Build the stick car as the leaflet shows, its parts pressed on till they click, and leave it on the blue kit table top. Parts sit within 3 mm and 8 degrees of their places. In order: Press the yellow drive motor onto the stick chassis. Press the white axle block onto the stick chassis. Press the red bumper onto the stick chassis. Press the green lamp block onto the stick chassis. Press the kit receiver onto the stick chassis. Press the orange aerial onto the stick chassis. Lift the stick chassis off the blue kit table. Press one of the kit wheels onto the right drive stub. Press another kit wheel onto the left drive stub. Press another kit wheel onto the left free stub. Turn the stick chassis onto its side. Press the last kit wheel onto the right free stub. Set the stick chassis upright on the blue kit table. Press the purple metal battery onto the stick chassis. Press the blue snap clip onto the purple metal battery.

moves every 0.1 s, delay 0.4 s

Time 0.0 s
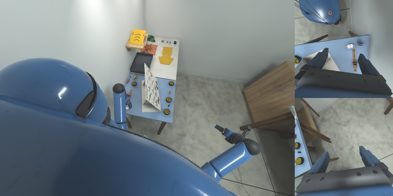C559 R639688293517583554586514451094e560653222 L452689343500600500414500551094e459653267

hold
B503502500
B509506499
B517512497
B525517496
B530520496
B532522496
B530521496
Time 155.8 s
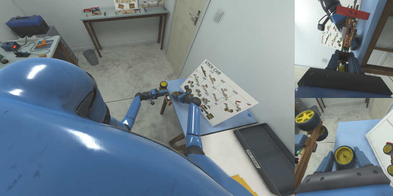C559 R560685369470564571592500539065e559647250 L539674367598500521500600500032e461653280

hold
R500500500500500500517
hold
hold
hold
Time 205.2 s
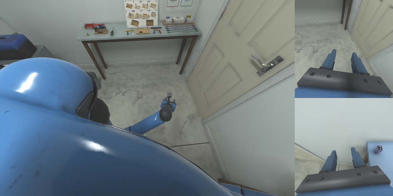C559 R688642218578557524529500404046e576650213 L542667345532558575592499461049e453653269

R517508468500506500500
R512506478499504500500
R508503486499503499500
R504501492500502499500
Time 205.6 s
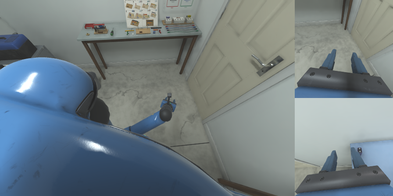C559 R697647201580558515518500402046e581648210 L543667345532558575592499461049e453653269

R502500496
R501500498500501500500
R501500498
hold
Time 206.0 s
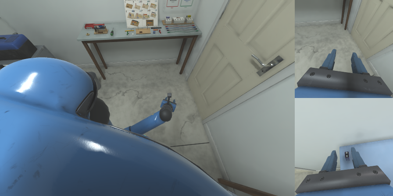C559 R703650190581557509511500401046e585646207 L542667345532558575592499461049e453653269

hold
hold
hold
hold
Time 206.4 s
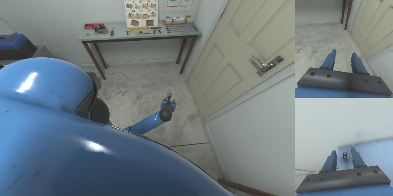C559 R704650189582557508510500400046e586646206 L543667345532558575592499461049e453653269

R503507501500501500500
R505515501
R506518502500501501500
R506517502500502501500
R505513501
R502509501
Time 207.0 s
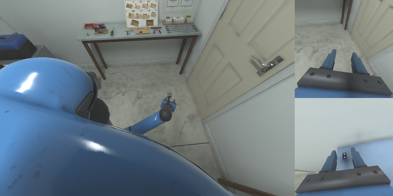C559 R705653189582557507509500400046e585646207 L543667345532558575592499461049e453653269

R501506500
R501505500
hold
hold
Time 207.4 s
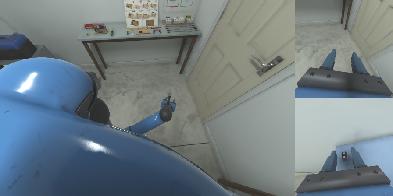C559 R707659189581558506507500400046e586646207 L542667345532558575592499461049e453653269

R500499500500500500460
R500499500500500500460
R500500500500500500460
hold
hold
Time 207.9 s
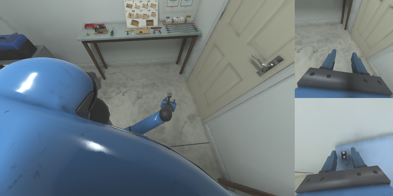C559 R708660190581558506507500400046e586646207 L542667345532558575592499461049e453653269

R499499500500500500469
hold
R500499499
hold
R500500500
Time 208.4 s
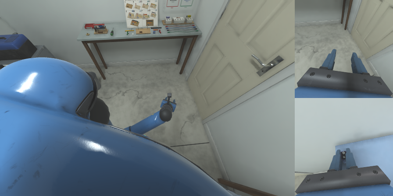C559 R708661190581558506507500400016e586646207 L542667345532558575592499461049e453653269

hold
hold
hold
hold
hold
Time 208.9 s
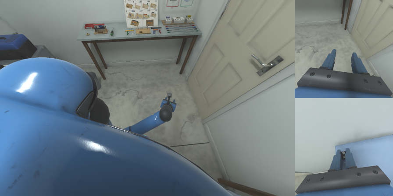C559 R708661189581558506507500400015e586646207 L543667345532558575592499461049e453653269

R498490500
R496481501498498499500
R490481509489490499500
R484484518479482499500
R481489525471476498500
R480493528467472498500
R480495529467472498500
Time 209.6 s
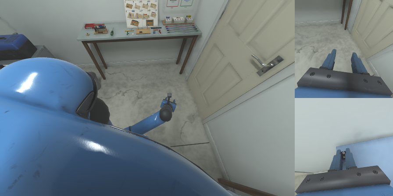C559 R707656190582558506508499400015e586646207 L542667345532558575592499461049e453653269

R480496528467472498500
R480497528466471499500
R479496528466471499500
R479495528467471498500
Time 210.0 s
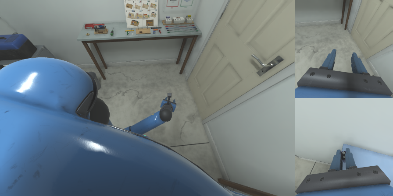C559 R698651201580559510544454423015e579649211 L543667345532558575592499461049e453653269

R479496528467471498500
R479496528466471498500
R479496528466472498500
R477495531467471498500
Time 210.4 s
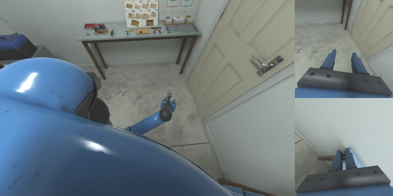C559 R689649212577563513563428472015e574651214 L542667345532558575592499461049e453653269

R474494534467471498500
R472493538468473498500
R470493540470474498500
R469493541471474498500
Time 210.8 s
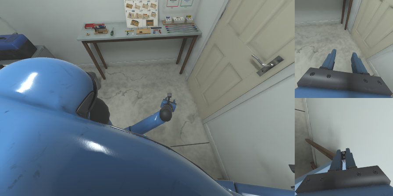C559 R680648225574566512558429539015e569652217 L543667345532558575592499461049e453653269

R469493541472475498500
R469493542473475498500
R470492542472475498500
R471492540470474498500
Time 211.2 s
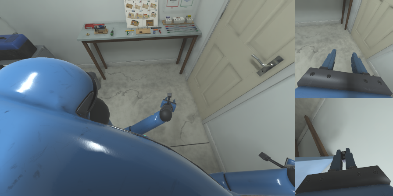C559 R667645241572569509528459587015e564653220 L543667345532558575592499461049e453653269

R472493539469473497500
R474493536467472497500
R477494532466471497500
R479494530466471497500
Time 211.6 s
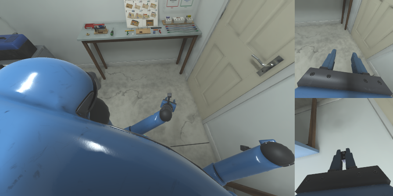C559 R653642259571570506490501600015e561653223 L543667345532558575592499461049e453653269

R480494529466472497500
R480494529466472497500
R480494529467472497500
R480494528467472497500
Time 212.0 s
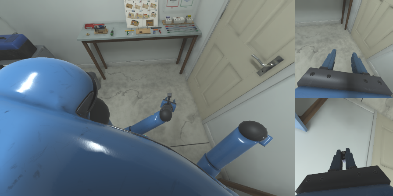C559 R640638277574568502449553568015e561652230 L543667345532558575592499461049e453653269

R480493528466471497500
R480493529466471497500
R480494529466472496500
R480494529466472496500
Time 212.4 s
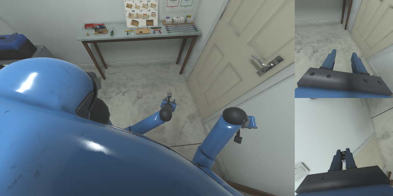C559 R632636288577564500436576515015e561651235 L543667345532558575592499461049e453653269

R480494530467471497500
R480494530467471497500
R480494528467472497500
R482494525470475497500
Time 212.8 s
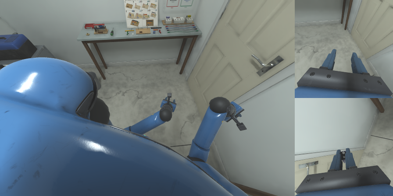C559 R623633301580560501449569449015e559650242 L543667345532558575592499461049e453653269

R485496522475479497500
R489497516482485498500
R493498510489490499500
R496499506493494500500
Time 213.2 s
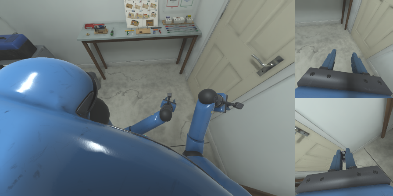C559 R613630315582557507489527404015e556647251 L543667345532558575592499461049e453653269

R497499503496496500500
hold
hold
hold
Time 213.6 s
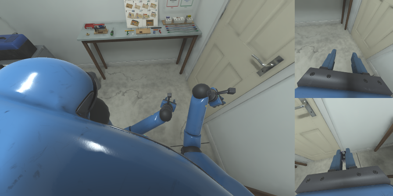C559 R609629321582557509509504400015e555646253 L543667345532558575592499461049e453653269

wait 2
B498499500
B495497501
B491495502
B487493502
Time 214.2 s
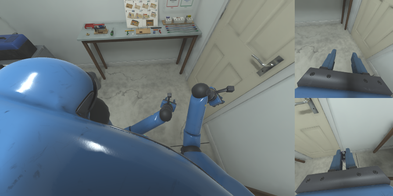C559 R608629322581557510512500401015e555646254 L543667345532558575592499461049e453653269

B484491502
B480489503
B477487504
B474485505
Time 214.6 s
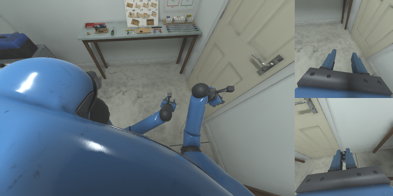C559 R608629322581557510512500401015e555646254 L542667344532558575592499461049e453653270

R500499499 B471483505
B467482505
B464480506
B462478507
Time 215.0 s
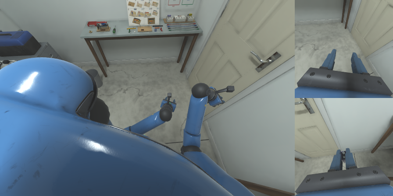C559 R608629322581557510512500401015e555646255 L543667344532558575592499461049e453653271

B459477507
L500500499 B456476507
B454474507
B452472508
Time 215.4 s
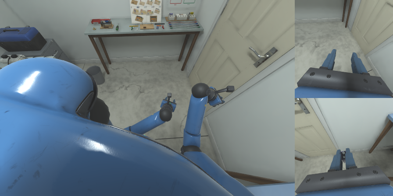C559 R608629322581557510512500401015e555645254 L543667344532558575592499461049e453653269

B450471509
B448471509
B447470509
B445469509
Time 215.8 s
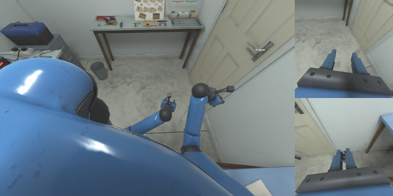C559 R608629322581557510512500401015e555645254 L543667344532558575592499461049e453653269

B444468509
B443467510
B442467510
B442467510
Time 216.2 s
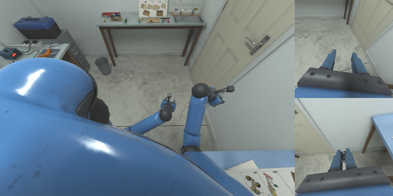C559 R608629322581557510512500401015e555646254 L543667344532558575592499461049e453653269

B442467510
B442467510
B441466509
B441466509
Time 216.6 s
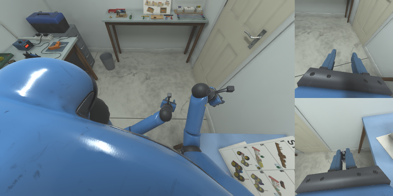C559 R608629322581557510512500401015e555646254 L542667345532558575592499461049e453653269

B442467510
B443468510
B445469509
B446469509
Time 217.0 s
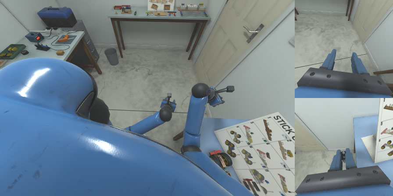C559 R608629322581557510512500401015e555646257 L543667344532558575592499461049e453653273

B447470509
B449471509
B451472508
B453473508
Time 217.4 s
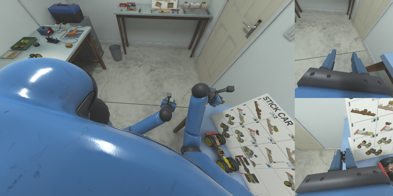C559 R608629322581557510512500401015e555646254 L543667344532558575592499461049e453653269

B455475508
B457476507
B460477506
B463479506
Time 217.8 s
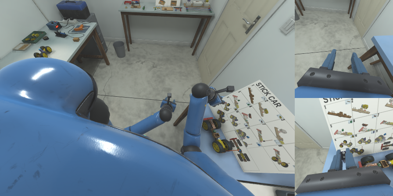C559 R608629322581557510512500401015e555646254 L542667345532558575592499461049e453653270

B466481506
B469483506
B472484505
B475486504
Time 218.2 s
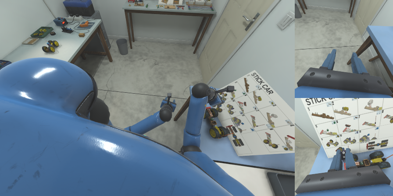C559 R608629322581557510512500401015e555646257 L543667345532558575592499461049e453653272

B479488503
B482490503
L500500501 B485492503
B489494502
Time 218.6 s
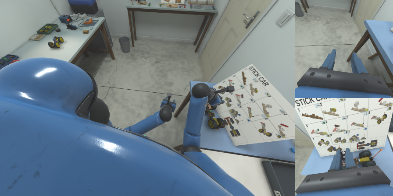C559 R608629322581557510512500401015e555646254 L542667345532558575592499461049e453653270

B493496501
hold
hold
hold
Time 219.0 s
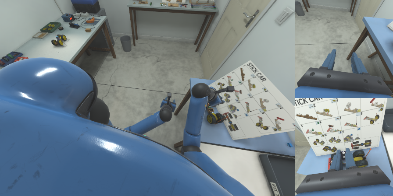C559 R608629322581557510512500401015e555646254 L542667345532558575592499461049e453653270

hold
hold
R500501499
R500509499
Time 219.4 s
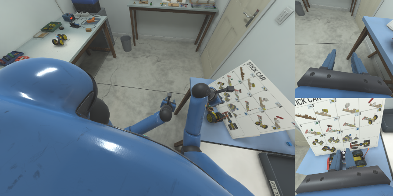C559 R608629322581557510512500401015e555646254 L542667344532558575592499461049e453653269

R500520500
R500529500
R500532499
R500526499
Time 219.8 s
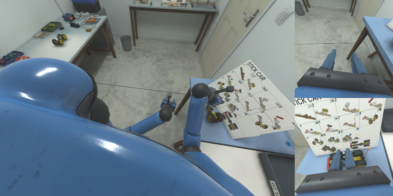C559 R608631322581557510512500401015e555646253 L542667345532558575592499461049e453653269

R500518500
R500510500
R500505500
R500502500
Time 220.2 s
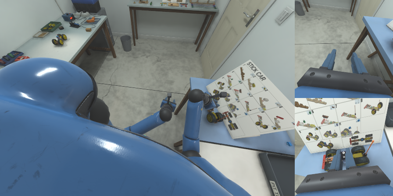C559 R608642322582557510512500401015e554648247 L542667344532558575592499461049e453653269

R500501499
hold
R499500500
hold
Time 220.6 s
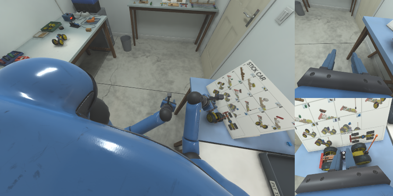C559 R608647322581557510512500401015e554649245 L542667344532558575592499461049e453653269

hold
hold
R503500500502500502500
R506501500504500504500
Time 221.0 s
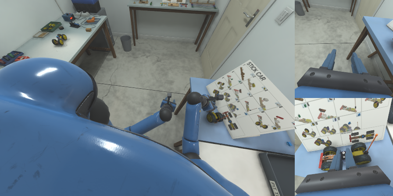C559 R608647322581557510512500401015e554649245 L542667344532558575592499461049e453653269

R509502499506500505500
R511502499508501506500
R510502500507501506500
R508502500506500505500
R505504500
